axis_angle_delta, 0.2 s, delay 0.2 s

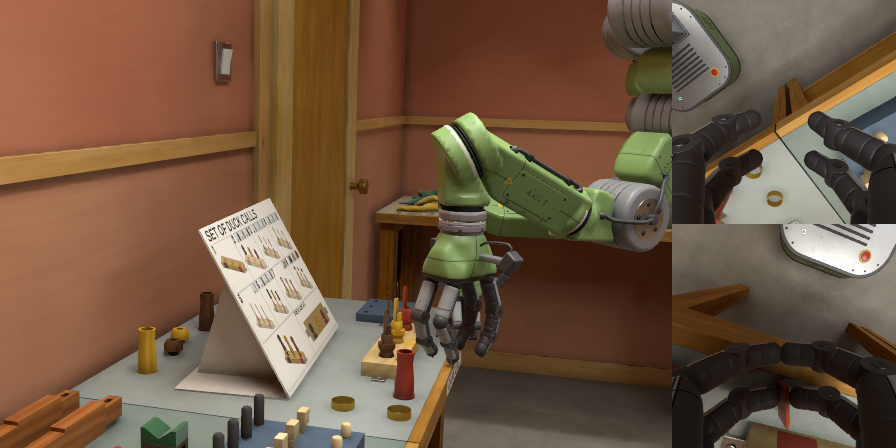R 378 -123 825, 0 0 -100, -35 94 0, 0, tips 19 -8 130, 18 5 131, -18 11 129, -18 -11 130. L 321 440 982, 0 0 -100, 57 82 0, 36, tips 18 26 146, 18 -26 147, -18 -26 147, -18 26 147. Base. Camera 205 1490 1301, 26 -95 -15, -96 -26 3

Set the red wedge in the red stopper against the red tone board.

right position: 0.0 0.0 1.8; thumb: 0.0 0.1 0.0; index: 0.0 -0.4 -0.2; middle: 0.0 -0.1 0.0; ring: 0.0 0.2 -0.1
left position: 0.0 0.0 0.0; rotation: -0.05 -1.00 -0.05 0.1; gripper: 3.6; thumb: 0.0 0.0 0.0; index: 0.0 0.0 0.0; middle: 0.0 0.0 0.0; ring: 0.0 0.0 0.0
base: 0.0 0.0 0.0
